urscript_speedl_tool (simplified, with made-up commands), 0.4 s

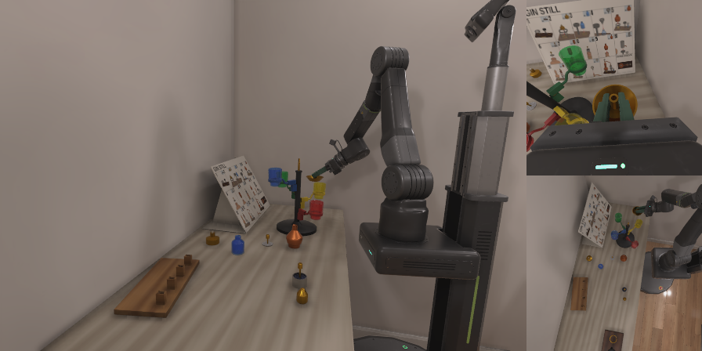R 244 243 1374, -78 56 27, 33 -1 94, 15. Base. Camera 450, 0 18 98, 100 -2 0

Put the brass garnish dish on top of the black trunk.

speedl(in_tool([0.181, -0.133, -0.086, 0.21, 0.00, -0.12]), a=5)
rq_move(254)
set_base([0.000, 0.000, 0.000])
